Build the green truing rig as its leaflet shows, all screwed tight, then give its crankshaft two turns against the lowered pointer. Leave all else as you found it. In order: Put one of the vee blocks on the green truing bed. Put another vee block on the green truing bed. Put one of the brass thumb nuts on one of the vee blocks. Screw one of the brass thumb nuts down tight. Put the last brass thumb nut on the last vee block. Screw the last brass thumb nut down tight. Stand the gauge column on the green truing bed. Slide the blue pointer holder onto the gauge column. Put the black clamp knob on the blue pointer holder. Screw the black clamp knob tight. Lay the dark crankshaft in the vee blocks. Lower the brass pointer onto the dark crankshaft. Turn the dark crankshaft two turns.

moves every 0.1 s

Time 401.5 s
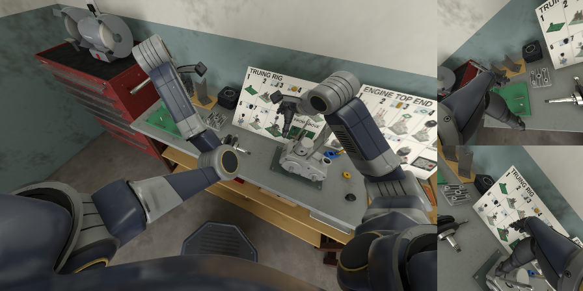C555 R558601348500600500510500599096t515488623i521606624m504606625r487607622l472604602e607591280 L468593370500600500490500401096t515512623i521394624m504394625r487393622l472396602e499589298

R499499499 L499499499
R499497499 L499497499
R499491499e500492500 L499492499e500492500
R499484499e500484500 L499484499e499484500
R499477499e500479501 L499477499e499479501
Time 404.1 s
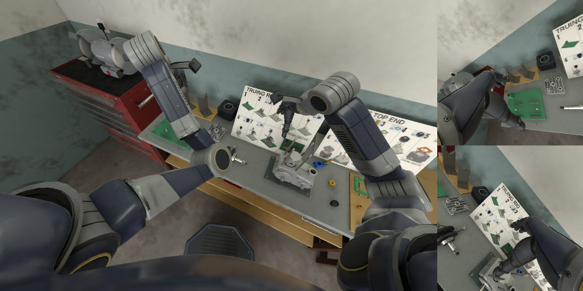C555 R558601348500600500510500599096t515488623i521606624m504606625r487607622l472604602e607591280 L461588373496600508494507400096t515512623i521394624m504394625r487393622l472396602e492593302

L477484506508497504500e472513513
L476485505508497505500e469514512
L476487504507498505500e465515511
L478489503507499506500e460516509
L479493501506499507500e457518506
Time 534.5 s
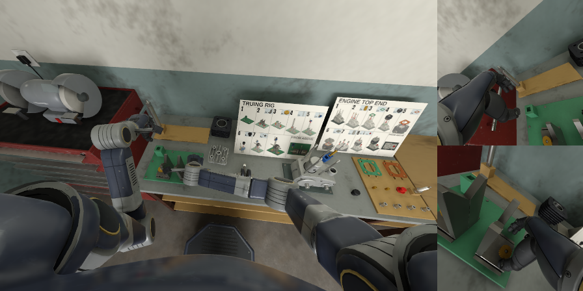C555 R464674335485599502497498600072t515503624i524590626m507590625r490541566l479539560e549618287 L427619350495597523516523404046t515484625i523423626m507422625r490460566l478461560e437632261

R500499496500495498500t500513500i500489500m500488500
R501499495501493498500t500513500i500489500m500488500
R501499496501492498500t500498500i500489500m500489500
R501499497500492497500t500507500i499499500m500499500r500500499l500500499
R500499497500492497500t501520497i499495499m499495498r500500497l500500497
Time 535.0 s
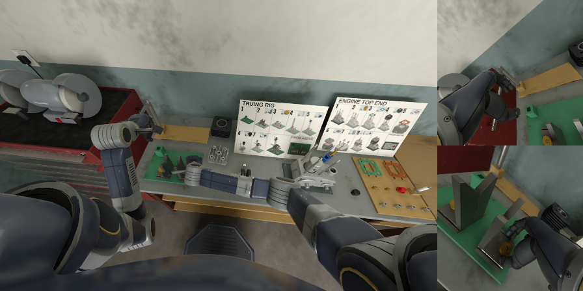C555 R464674333489599501484498599048t515512624i524575626m507575625r490541566l479539560e551618287 L427619350495597523516523404046t515484625i523423626m507422625r490460566l478461560e437632261

R500500497500492497500t503540489i498484496m499485495e503496506
R500499497501492497500t503539487i498481495m499482494r500500497l501500497
R500498500501492498500t503536487i499484496m500485496r500500497l501501497
R500497503501492498500t500495502i502509503m501509505r500500502l500500502
R500497502501492497500t499494502i502510503m501511505r500500502l500500503
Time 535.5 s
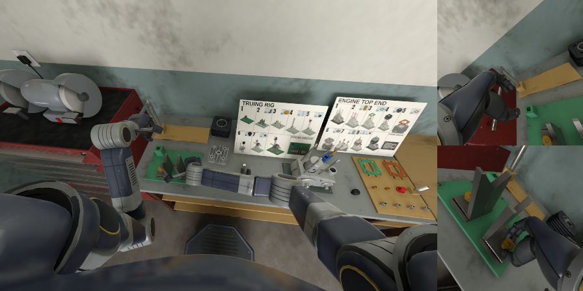C555 R463674331495600500468499595023t516526623i523565624m506564623r490540562l479539556e552616290 L427619350495597523516523404046t515484625i523423626m507422625r490460566l478461560e437632262

R500498501501492497500t499493502i501511502m501512504r500500503l500500504
R500499498500492497500i500503500m500504500r500500502
R500499495500492497500t499499500i500499500m500499499l500500501
R500499495501494498500t500502499
hold
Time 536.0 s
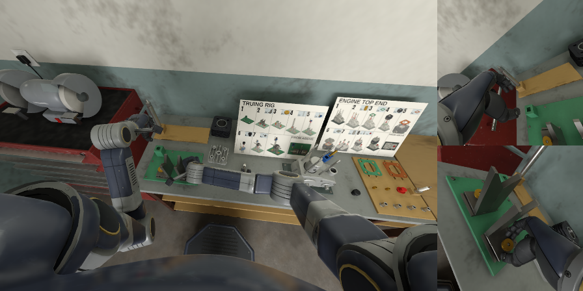C555 R463674330500600500455500589038t515520625i524573626m507573625r490540566l479539560e553615291 L427619350495597523516523404046t515484625i523423626m507422625r490460566l478461560e437632261

R501499499500499500500
Rt500504500i500494500m500496500
Rt500511500i500488500m500488500
Rt500511500i500493499
Rt500501500i499494499m500494500
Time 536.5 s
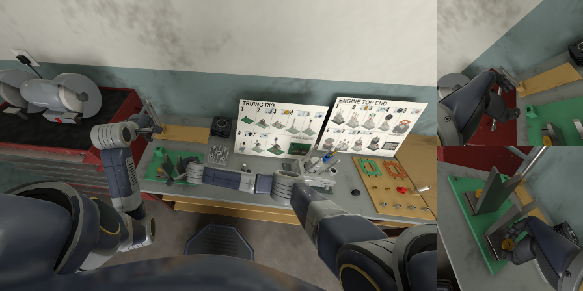C555 R464674330500600500454500589024t515526625i525565626m507565626r490540566l479539560e553615291 L427619350495597523516523404046t515484625i523423626m507422625r490460566l478461560e437632261

Rt501508498i499494498m499496498
Rt502523492i498487496m499490494r500500497l500500498
R501500499t504536485i497481493m499484491l501500497
Rt504539482i496480492m499482491r500500497
R501499500500501500500t504538483i496479492m499481492r500500497l501501497
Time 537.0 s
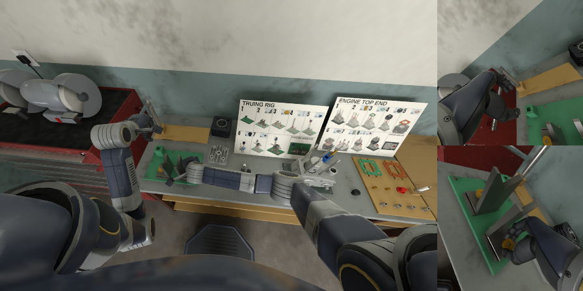C555 R463674330500600500454500589021t515528624i524563625m506565625r490540563l479539557e553615291 L427619350495597523516523404046t515484625i523423626m507422625r490460566l478461560e437632261

R501499500500508500500t503534485i497481493m499483492r500500497
R502499500500516500500t504535485i497480493m500482492r500500497l500500498
R501499500500520500500t504536484r500500497l500500498e484500499
R501499500500521500500t505534486i496482494m500483493l500500498
R501499499501521500500t506532487i497484494m499484493r500501497l500501498
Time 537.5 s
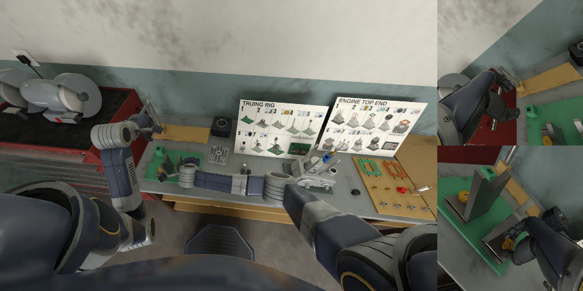C555 R463674330500600500485500599020t511528624i524562626m507565625r491540559l479540553e547615290 L428619350495597523516523404046t515484625i523423626m507422625r490460566l478461560e437632261

R502499499501518500500t507530489i497485495m499485494l500501498
R502499499500511500500t508527490i497486495m499486494
Rt509526491i497487495r499501499l500501499
Rt509524492i498488496l500501499
Rm499487495r499501499
R502499499500501500500t509524492r500502499
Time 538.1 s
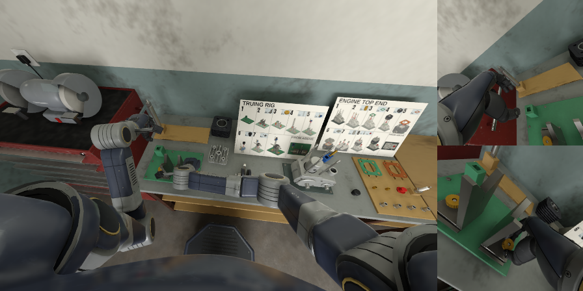C555 R464674330500600500498500600021t512528624i525562626m507565625r490542556l478542551e542615289 L428619350495597523516523404046t515484625i523423626m507422625r490460566l478461560e437632261

R501499499500509500500
R501499499500518499500
R501499499500523499500t509526491i496487495m499486494e475492501
R501499499500523500500
R502499500500521500500
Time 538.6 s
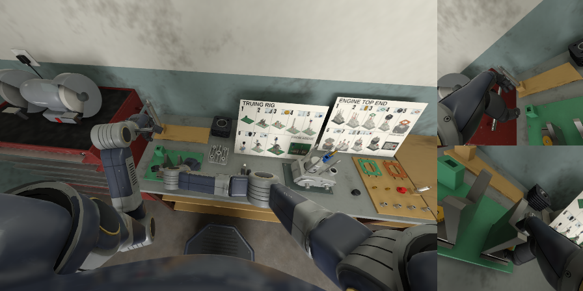C555 R464673330500600501529499596020t512528624i525562625m507565626r490543556l478542551e533613289 L428619350495597523516523404046t515484625i523423626m507422625r490460566l478461560e437632261

R502499499500518500500t510528489i497486495m499485493
R502499499500511500500t511529489
Rt512529489
Rt513529489m499484493
R502499499500501500500
hold
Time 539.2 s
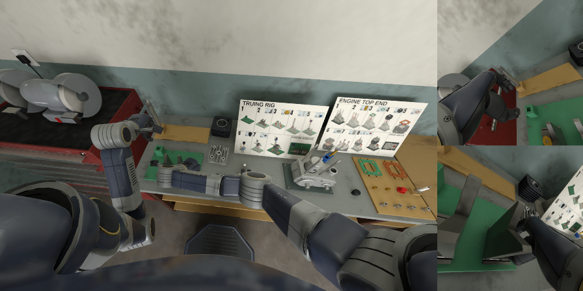C555 R463673330500600501545499589020t511528624i525561625m507565625r490543556l478542551e527611288 L428619350495597523516523404046t515484625i523423626m507422625r490460566l478461560e437632261

Rt511522493i497490497m499488495
R502499499500499500500t504508499i499496499m500496499
R502499499500497500500t500499500i500501500m500501500
R502500499500497500500t500498500i500502500m500502500
R501500498500496500500t500497500i500503500m500503500
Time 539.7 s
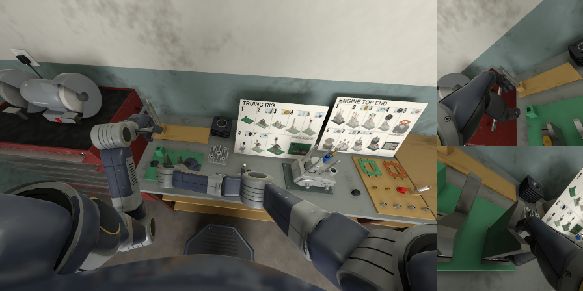C555 R464673330500600501542499591025t511525624i525564626m506567626r490543556l478542551e528611288 L428619350495597523516523404046t515484625i523423626m507422625r490460566l478461560e437632261

R501500498500490500500t500497500i500504500m500504500
R501500499500482500500t502497500i499507500r500498504l500498504
R501499499500472500500t503499500l500499503e529506504
R501499499500465500500t503500500i499503500r500498507l501498506
R501499499500462501500t502501500r500500504l500500503
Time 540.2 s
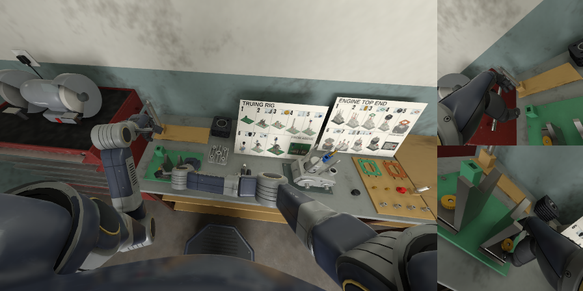C555 R464674330501600500495500600033t513523624i524571626m507571626r490541562l478540556e541615289 L428619350495597523516523404046t515484625i523423626m507422625r490460566l478461560e437632261

R500500498500463501500t502502500i499498500m500499500r500500504l500500503e535502503
R500499499500470500500l500500502
R501499499500478500500t501501500r500500502
R501499499500488501500r500500502
Rl501500501
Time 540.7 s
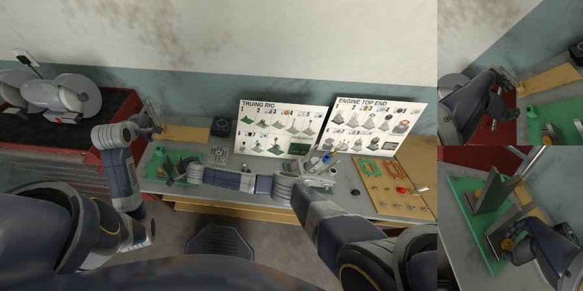C555 R464674330500600501454499589030t515524624i523569626m507570626r490541565l478540558e553615290 L427620350495597523516523404046t515484625i523423626m507422625r490460566l478461560e437632261

Rr500499501
Rt500504500i500495500m500495500l500499501
Rt500505500i500494500m500494500
Ri500494500m500494500
Rt500506499i500496499m500496499
Rt502521493i499490496m499490495r500500498l501501498
Rt504535486i498483494m499484492r500500497
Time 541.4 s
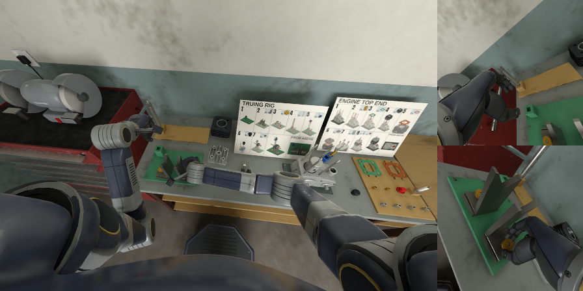C555 R464674330500600500455499589023t515527625i524564625m506565626r490540566l478539559e553615290 L427619350495597523516523404046t515484625i523423626m507422625r490460566l478461560e437632261

R500499499500501500500t504538483i497481493m499482491r500500497l501501497
R500499499500508500500t504538483i497481493m499482492r500500497
R500499499500515500500r500500497l500500498
R500499500500519500500r500500497l500500498
R500499500500521500500t506535484r500500497l500500498
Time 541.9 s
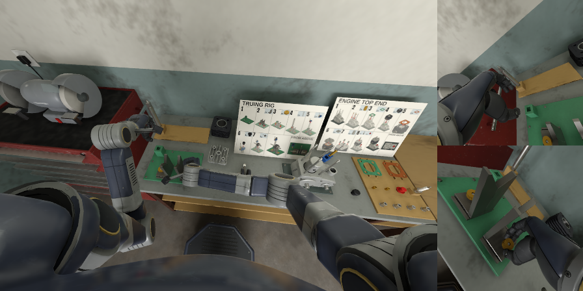C555 R463674330500600500473500596019t512529624i525562625m505564625r490540561l479540555e549616289 L427619350495597523516523404046t515484625i523423626m507422625r490460566l478461560e437632261

R501499500500521500500t508534486i496484494m500483493r500500497l500501498
R501499500500518500500t510532488i496485495m500484493l500501498e483496502
R502499500501511499500t512530488i496487495r500501498l500501498
Rt513528490i496488496m500485494l500501498
Rt514526491i497489496m500486494
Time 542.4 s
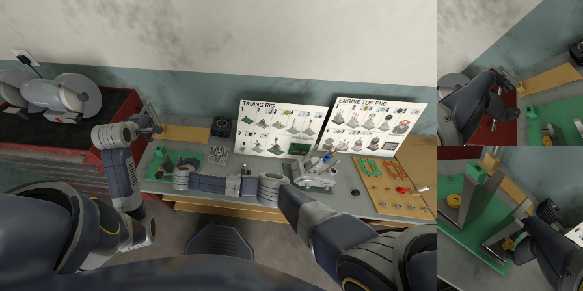C555 R463674330500600501497499600019t508529624i525561625m505565626r490541557l478541552e542615289 L428619350495597523516523404046t515484625i523423626m507422625r490460566l478461560e437632261

Rt515525491i497490496r499501499
R502499499500502500500t515524492m500487494
R502499499500511500500t515523492m500488495r500501499
R502499500499519500500t514525491i497488496m500486494r500502499
R502499500499523500500t514528489i496487495m499484493
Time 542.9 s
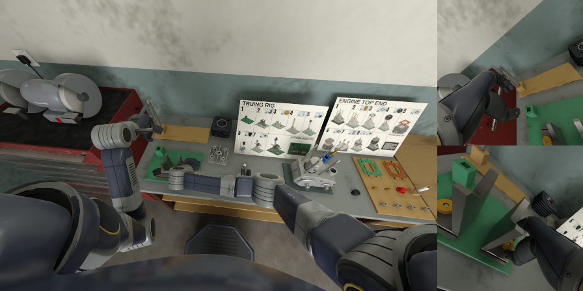C555 R463674330500600500515500599020t514528624i525561625m507566626r490543556l478542551e538614289 L428619350495597523516523404046t515484625i523423626m507422625r490460566l478461560e437632261

R502499499500524500500t515531488i496486495m499483493
R504499499500522499500t507532487i497486495m499481492
R506500497500519499500t498518493i498491496m500485493
Rt495491504i500499500m500498499
Rt495483506i501504501m499504501
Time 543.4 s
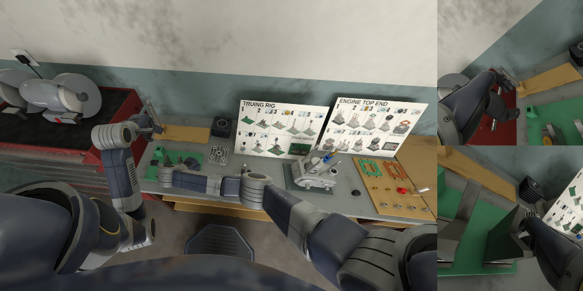C555 R463674331500600501544499590000t529547618i523557624m507563625r490543556l478542551e528612287 L428620350495597523516523404046t515484625i523423626m507422625r490460566l478461560e438632260

R504500493499498499500t494482505i501506501m499506501
R502501493499496499500t493481505i501506500m499507500
Rt493482505i500506500m500506500
Rt489475505i500511501m500507500r500498503l501498502
R503505496t487473505i500510501l500499503
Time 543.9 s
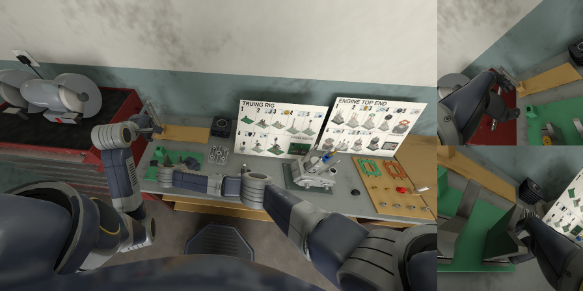C555 R463673330500600501542499591029t524527623i524569625m506573626r490542557l479541552e528612288 L428619350495597523516523404046t515484625i523423626m507422625r490460566l478461560e437632261

Rt485472504r500498507l500498506
Rt492492500r500499504
R500499499500499500500t498504500i500501500l500500503 Li500499500
Rt501508500r500500502l501500502 Lt500503501i500495501m499505498
Rt502506500 Lt500512501i497486501m499520487
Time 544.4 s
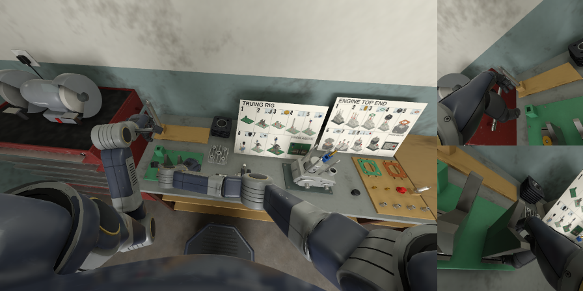C555 R464674330501600501541499591042t514517625i524574625m506575626r490540563l478540558e528612287 L428619350495597523516523404048t515486625i523419626m506425624r490460566l478461560e437632261

Rt501503500r500500502 Lt500521500i495478500m499528472
Rr500500502l500500501 Lt500524498i493478497m500527458
Rr500500502 Lt500517497i494486497m501514465
Lm501505479
Lm500501492
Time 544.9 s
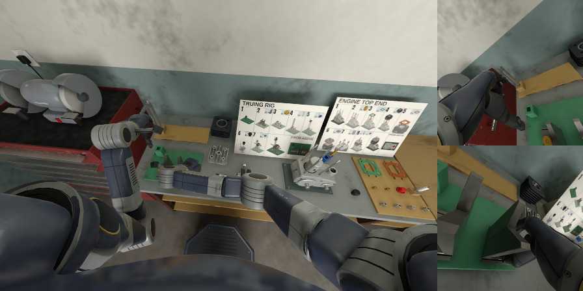C555 R463674330501600501541499591040t515519624i524574625m506575626r490540566l478539559e528612287 L428619350495597523516523404071t515511623i515395624m506456576r490460566l478461560e437632261

hold
hold
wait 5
R501495499 L499498505500501500500
R502490499 L496496512499503500500t500491502i500510502
R503483500 L492493523497505500500t500483502i500518502
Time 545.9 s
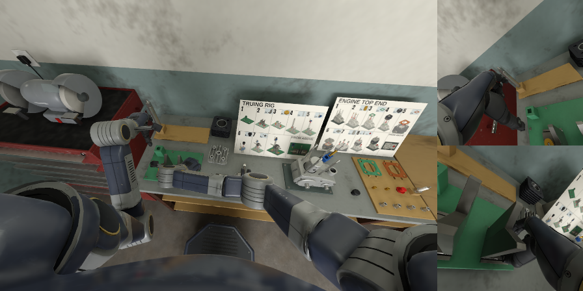C555 R464672330501600501541499591040t515519624i524574625m506575626r490540566l478539559e529612288 L427619353496597522514522403069t515510623i515397624m506457575r490460566l478461560e434631264

R505478500t500497500i500504500m500503500e507496508 L488490533496506500500t500484501i500516501
R513475502500500499500 L486487541495507500500t500489500i500512500
R523474504500500498500 L484486546494508500500t500490500i500512500
R534475505501500498500 L484485547495509500500t500487500i500512500
R543478506502501497500 L484485547495509500500m500500499r500500499l500500499
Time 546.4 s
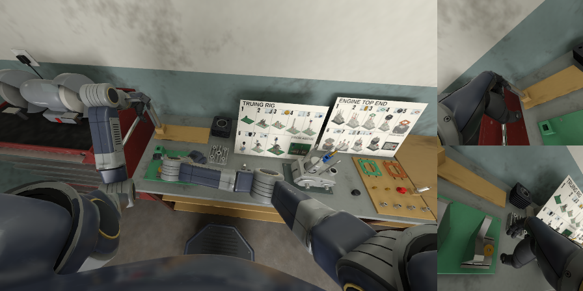C555 R474659332502600501540498591046t515516624i524578625m506578626r490540566l478539559e539612291 L418613375499599512499512401034t515488625i515421625m506457575r490460566l478461560e419617287

R547480507502501496500 L483485548495509500500t500500499i500502500r500500501l501500500
R548480507501501496500e535503501 L484486547495509500500t500498500i500501500r500500501
R548480507501501496500e535501500 L485491543496507500500t501494499i501508499r500499500
R548480507501500496500e534502497 L487496537497506500500t501479496i502521495m500500497r500500497l500500498
R548480507502500496500e533502495 L491502525498505500500t500497500i500503500m500499500r500500499l500499500
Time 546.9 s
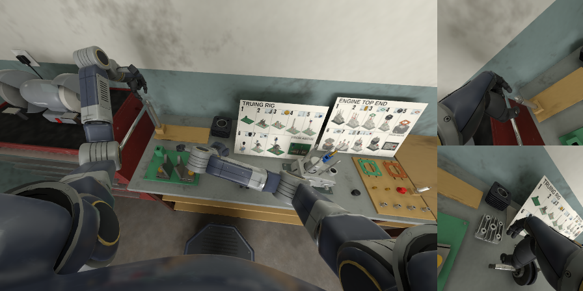C555 R500648336509600504541493591046t515516624i524578625m506578626r490540566l478539559e558615290 L409607400501600501484501401017t516477623i516433624m506457573r490460565l479461559e413593307

R548480507502501496500e532500495 L495507514499503501500t499505501i499492501r500500501
R548480507501501496500e531498494 L498509505m500500502l500500501
R548480508501501496500e531497493 L500507500
R548480508502501496500e530496492 L501504498501500500500
R548480507502501496500e530495490 L501501499
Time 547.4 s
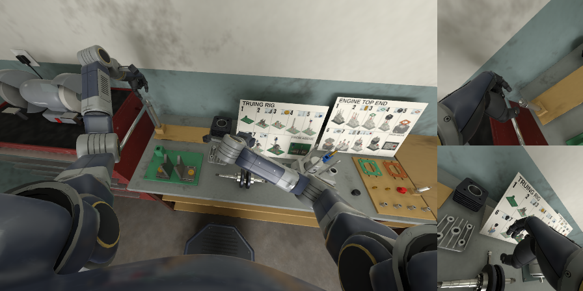C555 R526636342516598507542487590046t515516624i524578625m506578626r490540566l478539559e576614286 L407611404500600500481500402026t515481624i515425625m506457574r490460566l479461560e413590309

R548480504502501496500e529495488
R548481501501500496500e529495486
R548481497501500496500e529495483
R548480493502501496500e528495480
R547480490502501496500e527495478
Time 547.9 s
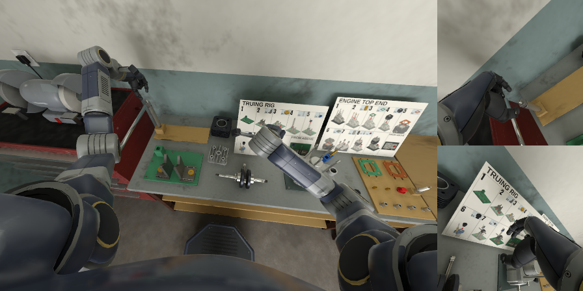C555 R553626342523597510541481589046t515516624i524578625m506578626r490540566l478539559e592612276 L407611404500600500481500402026t515482624i515425625m506457574r490460566l479461560e413591309

R547480489501501497500e526494476
R548480489501501497500e524493474
R548480489501501496500e522493472
R547480490502501496500e520492471
R547480490502501496500e519491471
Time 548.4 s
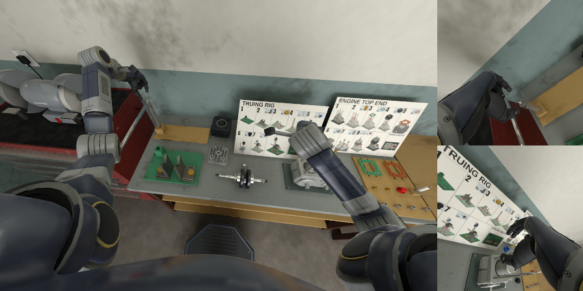C555 R579615337529595513541476588046t515516624i524578625m506578626r490540566l478539559e605608261 L407611404500600500481500402026t515482624i515425625m506457574r490460566l479461560e413591309

R548481489501501496500e517492470
R547480489501500496500e514492470
R547480489502500496500e512491470
R547481489502501497500e510491472
R542482490501501497500e507492477
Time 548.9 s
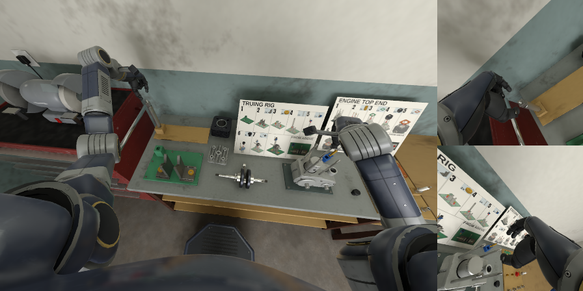C555 R606604332536592515540471587046t515516624i524578625m506578626r490540566l478539559e613603244 L407611404500600500481500402026t515482624i515425625m506457574r490460566l479461560e413590309

R536485491501501497500e505493481
R525489494
R515493496501500499500
R507496497
hold
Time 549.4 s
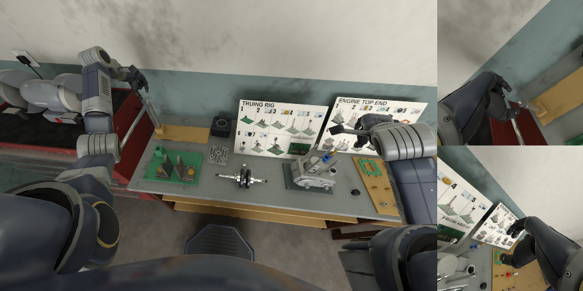C555 R618599330539591516540468586046t515516624i524578625m506578626r490540566l478539559e615601237 L407611404500600500481500402026t515482624i515425625m506457574r490460566l479461560e413590309

hold
hold
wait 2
R499500499 L501499498
hold
R499500499
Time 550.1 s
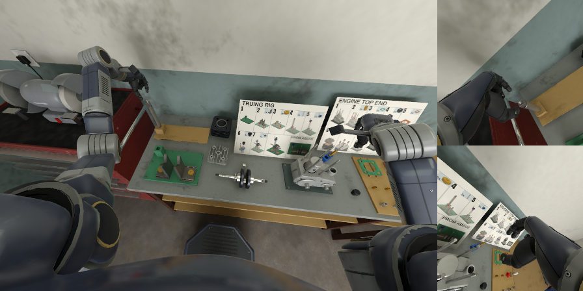C555 R618599330539591516540468586046t515516624i524578625m506578626r490540566l478539559e614602237 L408611404500600500482500402026t515482624i515425625m506457574r490460566l479461560e413591309

hold
hold
L499500499500497500500
L499502499500494500500
L499507498500491500500
L499511498500489500500
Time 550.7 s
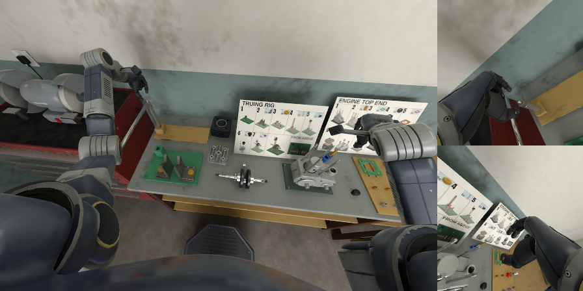C555 R618599330539591516540468586046t515516624i524578625m506578626r490540566l478539559e614602237 L407613404500600500490500401026t515482624i515425625m506457574r490460566l479461560e413593308

L499516499500491500500
L499519499500494500500t501495500i500503500
L500520499t501494500i500504500
L500517499t500495500
L500513498i500504500
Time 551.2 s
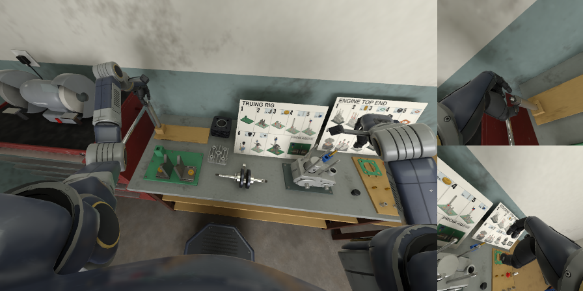C555 R618599330539591516540468586046t515516624i524578625m506578626r490540566l478539559e614602237 L407623404500600500500500400019t515476624i515428625m506457574r490460566l479461560e415598306

L499507498t500493499i500506499r500500499l500500499
Lt500499500i500502500r499500500l501500500
L500500499t501494499i501506499r500500499l500500499
Lt501487496i501513497m500500497r500500497l500500498
Lt500497501i499502501m500500501r500500501l500500501
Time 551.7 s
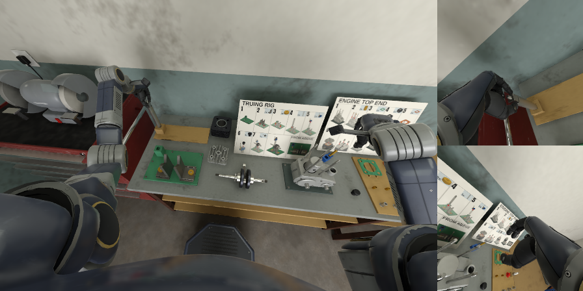C555 R618599330539591516540468586046t515516624i524578625m506578626r490540566l478539559e614602237 L407625404500600500500500400007t516469623i516437624m506457573r490460565l479461559e416599306

Lt499505501i499499501r500500501l500500501
Lt500495499i501505499m500500501r500500501l501500500
Lt502478493i503521493m500500497r500500497l501500497
Lt504468487i505529487
Li505526488m500500497r500500497l501500497
